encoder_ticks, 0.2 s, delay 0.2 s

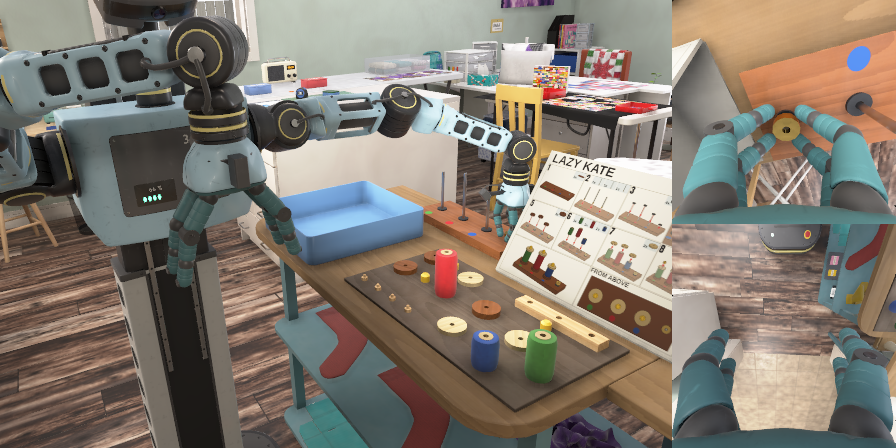R joints 120 13 -101 68 119 -97 -36, 508 -43 1154, 0 0 -100, 0 100 0, 112, tips 19 -66 131, 19 66 131, -19 66 131, -19 -66 131. L joints 16 93 -55 41 124 -68 -77, 223 768 868, 0 0 -100, -94 33 0, 20, tips 18 19 131, 19 -18 131, -19 -17 131, -19 17 131. Torso joints 703. Base. Camera 1049 -228 1408, -80 47 -37, 53 85 -5
3414,2200,894,2825,3397,941,1636,112,19,-66,131,19,66,131,-19,66,131,-19,-66,131,2227,3111,1421,2516,3455,1275,1170,20,18,19,131,19,-18,131,-19,-17,131,-19,17,131,703,0,0,2048

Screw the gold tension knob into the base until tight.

3414,2201,895,2825,3397,941,1636,112,19,-66,131,19,66,131,-19,66,131,-19,-66,131,2216,3111,1431,2516,3452,1275,1721,6,18,11,131,19,-10,131,-19,-10,131,-19,14,131,703,0,0,2048
